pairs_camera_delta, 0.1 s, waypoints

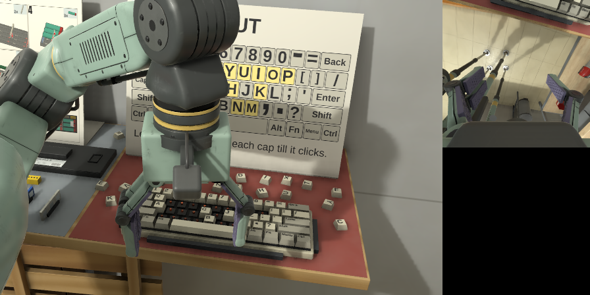R -39 102 504, -4 86 50, 100 0 8, 105. Camera 474, 4 -86 -50

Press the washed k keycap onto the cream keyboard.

position x=-24 y=-13 z=+36 rotation rx=+0.0 ry=+0.4 rz=+0.2 grip=-40
